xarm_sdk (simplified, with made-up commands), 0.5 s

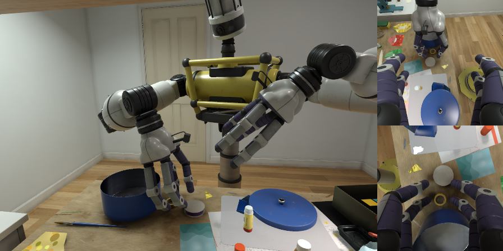R 674 82 40, -10 33 -94, 95 30 0, 62, tips 29 -44 234, 29 44 234, -29 44 235, -29 -43 235. L 570 225 226, 22 -69 -69, -95 -31 0, 202, tips 30 117 234, 29 -117 235, -29 -117 235, -29 117 235. Camera 1173 451 430, -82 -53 -24, -54 84 -2
right.set_servo_cartesian([673.9, 81.7, 40.4, 179.9, -19.9, 107.4])
right.set_gripper_position(261)
right.move_thumb(29.5, -44.0, 234.4)
right.move_index(29.5, 43.5, 234.5)
right.move_middle(-29.5, 43.7, 234.9)
right.move_ring(-29.5, -43.3, 234.8)
left.set_servo_cartesian([570.2, 224.7, 225.9, -179.6, -46.3, -72.5])
left.set_gripper_position(850)
left.move_thumb(29.9, 116.5, 234.3)
left.move_index(29.5, -116.9, 234.8)
left.move_middle(-29.5, -116.7, 234.6)
left.move_ring(-29.5, 116.9, 234.7)

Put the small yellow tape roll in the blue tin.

right.set_servo_cartesian([674.1, 81.9, 33.3, 179.7, -20.0, 107.4])
right.set_gripper_position(203)
right.move_thumb(29.5, -35.0, 234.4)
right.move_index(29.5, 34.5, 234.5)
right.move_middle(-29.5, 34.5, 234.7)
right.move_ring(-29.5, -34.7, 234.5)
left.set_servo_cartesian([569.8, 224.9, 226.0, -179.6, -46.3, -72.5])
left.move_index(29.5, -116.7, 234.9)
left.move_middle(-29.5, -116.4, 235.0)
left.move_ring(-29.5, 116.1, 235.0)
